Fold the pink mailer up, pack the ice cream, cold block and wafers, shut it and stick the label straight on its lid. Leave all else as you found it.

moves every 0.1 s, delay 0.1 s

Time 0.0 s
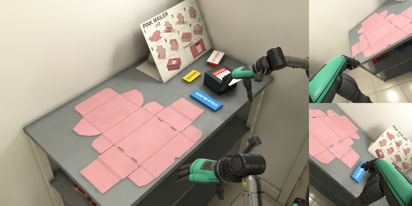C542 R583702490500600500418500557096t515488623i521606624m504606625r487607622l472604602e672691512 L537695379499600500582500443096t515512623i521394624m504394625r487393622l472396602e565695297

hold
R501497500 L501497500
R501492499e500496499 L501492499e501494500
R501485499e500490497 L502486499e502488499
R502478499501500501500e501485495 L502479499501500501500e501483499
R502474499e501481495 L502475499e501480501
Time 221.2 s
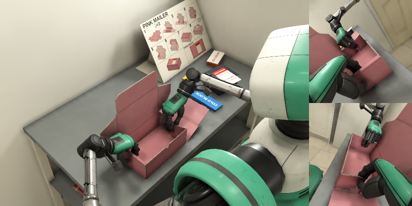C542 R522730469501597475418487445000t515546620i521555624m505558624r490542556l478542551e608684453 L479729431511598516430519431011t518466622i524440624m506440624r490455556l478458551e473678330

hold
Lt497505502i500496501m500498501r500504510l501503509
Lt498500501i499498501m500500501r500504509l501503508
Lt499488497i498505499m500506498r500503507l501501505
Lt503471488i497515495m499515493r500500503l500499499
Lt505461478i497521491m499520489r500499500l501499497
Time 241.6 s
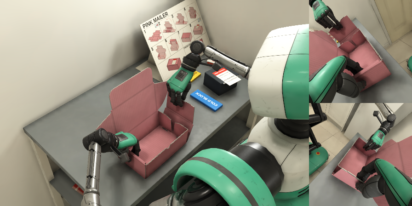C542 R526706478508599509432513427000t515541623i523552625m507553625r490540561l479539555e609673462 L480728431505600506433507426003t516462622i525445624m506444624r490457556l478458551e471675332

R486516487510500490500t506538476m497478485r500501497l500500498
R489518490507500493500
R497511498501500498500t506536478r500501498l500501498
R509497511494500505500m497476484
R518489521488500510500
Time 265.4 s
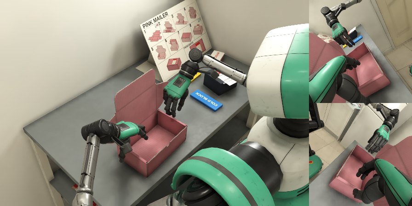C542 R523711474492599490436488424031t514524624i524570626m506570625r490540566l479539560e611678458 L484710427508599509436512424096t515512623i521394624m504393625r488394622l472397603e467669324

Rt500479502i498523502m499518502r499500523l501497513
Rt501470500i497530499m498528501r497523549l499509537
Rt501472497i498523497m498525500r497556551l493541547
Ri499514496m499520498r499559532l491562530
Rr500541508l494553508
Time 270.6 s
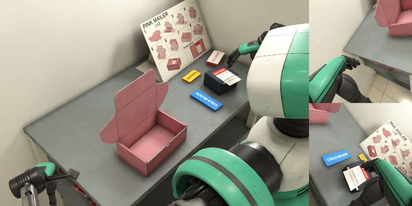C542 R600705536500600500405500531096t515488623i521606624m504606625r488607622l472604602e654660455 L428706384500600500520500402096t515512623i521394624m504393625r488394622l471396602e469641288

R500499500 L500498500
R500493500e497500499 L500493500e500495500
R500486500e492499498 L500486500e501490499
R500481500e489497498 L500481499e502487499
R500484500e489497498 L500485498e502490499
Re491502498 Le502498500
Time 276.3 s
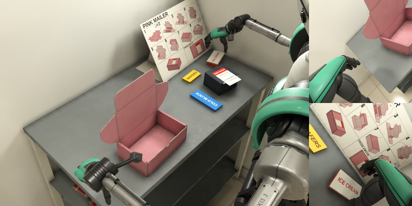C542 R582722601509598519411500545080t515499625i521594625m504595625r488595622l473592608e650668517 L463699382500600500551500414096t515512623i521394624m504393625r488394622l471396602e534637306

R505530502500501500500
R507540502500502500500
R504536501
R501523500
R500511500
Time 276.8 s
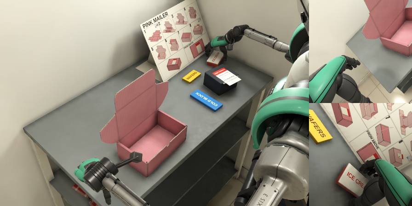C542 R584738602509598518411500546080t515499625i521594625m504595625r488595622l473592608e645672515 L463699383500600500551500414096t515512623i521394624m504393625r488394622l471396602e534637306

hold
hold
Rt500504500i500495500m500495500r500495500l500494501
Rl500494501
Rt500504500i500495500m500495500r500495500l499496500
Rt500504500i500495500m500495500r500495500l499501499
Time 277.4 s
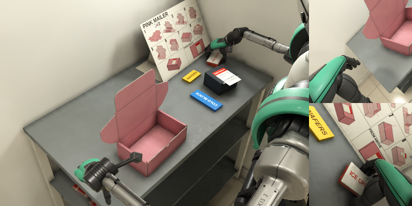C542 R584738602509598518411500546073t515502625i521589625m504591625r488591622l474584611e645672515 L463699383500600500551500414096t515512623i521394624m504393625r488394622l471396602e534637306

Rt500504500i500495500m500495500r500495500l499503498
Rt500504500i500495500m500495500r500495500
Rt500504500i500495500m500495500r500495500l499508498
Rt500504500i500495500m500495500r500495500
Rt500504500i500495500m500495500r500495500
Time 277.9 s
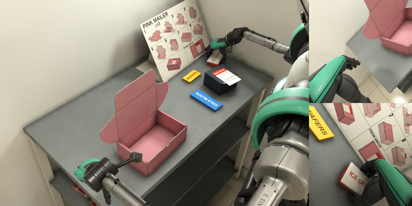C542 R584738602509598519411500546060t515508625i521582625m504583625r488584622l473586610e645672515 L463699383500600500551500414096t515512623i521394624m504393625r488394622l471396602e534637306

Rt500504500i500495500m500495500r500495500
Rt500504500i500495500m500495500r500495500
Rt499500500i500501500m500498500r499500500
Rt500507500i500498500r500499500
Rt500514499i500495499m500498499r500499500
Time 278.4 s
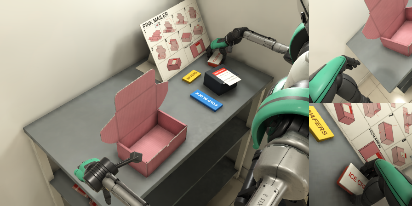C542 R584738602509598518411500546054t515510625i521579625m504579626r487580622l472591609e645672515 L463699383500600500551500414096t515512623i521394624m504393625r488394622l471396602e534637306

Rt501519498i500491499m500497499r500498500l500499500
Rm500496499r500497500
R500497500t500518498i499489499m500493499
R500492500t500517498l500498500
R500481500
R500468499r500497499
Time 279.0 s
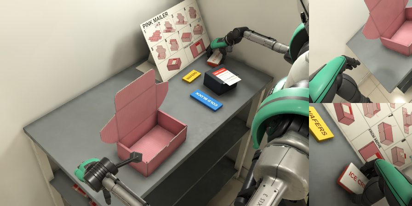C542 R584736602509598519411500546051t516512624i521578626m504578626r487580622l472588609e646671516 L463699383500600500551500414096t515512623i521394624m504393625r488394622l471396602e534637306

R500467499l500498500
R500481499
hold
hold
R500499501t499518498l500499500
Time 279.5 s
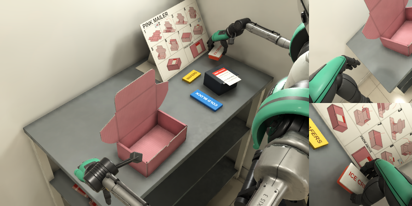C542 R584727602509598519411500546051t516512624i520578626m504578626r487579621l472586609e650669516 L463699383500600500551500414096t515512623i521394624m504393625r488394622l471396602e534637306

R499497497
R491486483500501500500
R481475467500502500500l500499500
R476468457
R475467454500502500500
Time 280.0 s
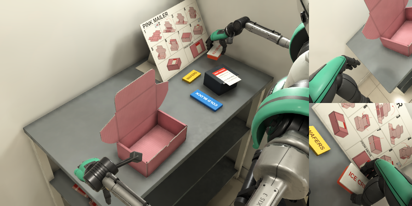C542 R579721594510598519412500548051t516512625i520578626m504578626r487580621l473584609e655669514 L463699383500600500551500414096t515512623i521394624m504393625r488394622l471396602e534637306

R475468455
R475468456499502500500t499518498l500499500
R475469455499502500500
R475471454499503500500
R476480450
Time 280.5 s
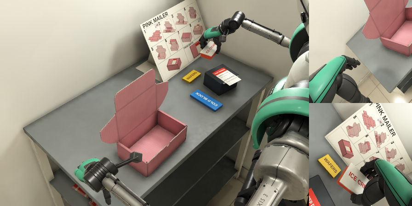C542 R567705571510598518414499551051t515512625i520578626m504578626r487580621l472583609e657670513 L463699383500600500551500414096t515512623i521394624m504393625r488394622l471396602e534637306

R477491447499502499500
R478500445
R479505445500502500500i501489498l500499500
R480507445500502500500
R480508445499502500500
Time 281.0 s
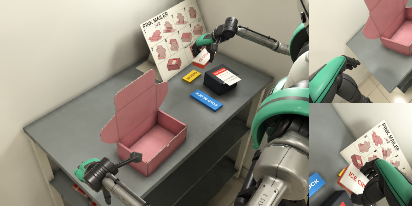C542 R556702544511598518416500554051t515512625i521578625m504578626r487580621l472582609e651676509 L463699383500600500551500414096t515512623i521394624m504393625r488394622l471396602e534637306

R480508445499502500500
R480508445500502500500
R480508444500502500500
R479508444499502500500
R479507445
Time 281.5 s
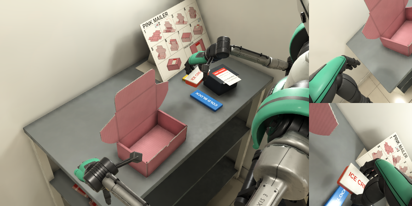C542 R546706516512598518418500557051t515512625i522578625m504578626r487580621l472582609e640685502 L463699383500600500551500414096t515512623i521394624m504393625r488394622l471396602e534637306

R477506446499501500500
R473505449500502500500
R468502451500502500500
R464500453500502500500
R463499454499502500500
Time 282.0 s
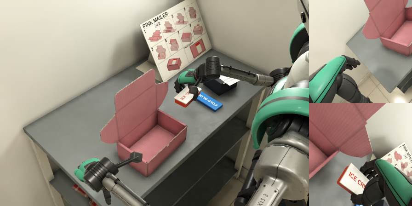C542 R532708490513598517420500560051t515512625i522578625m504578626r487580621l472582609e620691489 L463699383500600500551500414096t515512623i521394624m504393625r488394622l471396602e534637306

R462498454499502500500
R462498455500502500500
R462498455500502500500
R462499455e459487473
R462501454499501501500e458481482
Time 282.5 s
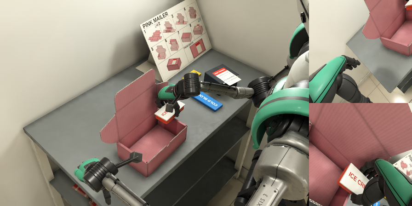C542 R513708467514598516422501563051t515512625i522578625m504578626r487580621l472582609e598688474 L463699383500600500551500414096t515512623i521394624m504393625r488394622l471396602e534637306

R465507458500502501500e460476490
R475526471e473480500
R487544485499501501500e487487508
R496557496e495493513
R500557501e496494512
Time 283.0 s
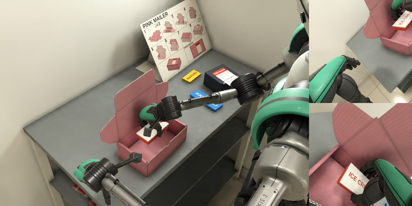C542 R500720451514598517424500564051t515512625i522578625m504578626r487580621l472582609e585680474 L462699382500600500551500414096t515512623i521394624m504393625r488394622l471396602e534637306

R502547502e496495509
R502533502t500514499i499493499m500496499r500498500l500499500e496496506
R501517501t500505500i500497500m500499500r500499500e498498503
R501506501500500500500t500499500i500501500m500501500r500501500l500501500e499499501
Rt500499500m500502500r500502500l500502500
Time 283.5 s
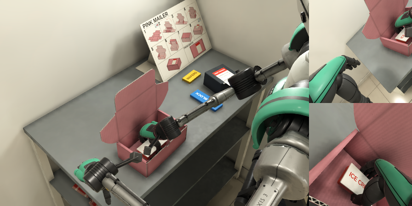C542 R500737452513598516424499564052t515511625i521578625m504578626r487580621l472581609e584678476 L463699382500600500551500414096t515512623i521394624m504393625r488394622l471396602e534637306

Rt500498500i500502500m500502500r500502500l500503500
Rt500498500i500502500m500503500r500503500l500503500
Rt500495500i500507500m500507500r500506500l500506500
Rt500493500i500509500m500509500r500508500l501505500
Rt500496500
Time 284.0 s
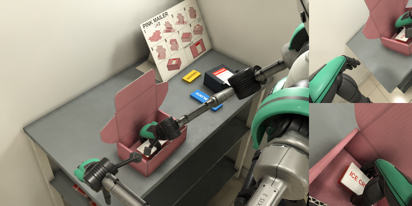C542 R500738452513598516424500565062t515507625i521583625m504584626r487585621l472588609e584678476 L462699383500600500551500414096t515512623i521394624m504393625r488394622l471396602e534637306

Rt500499500l500502500
R500500500l500502499
hold
hold
R500481499l499503499
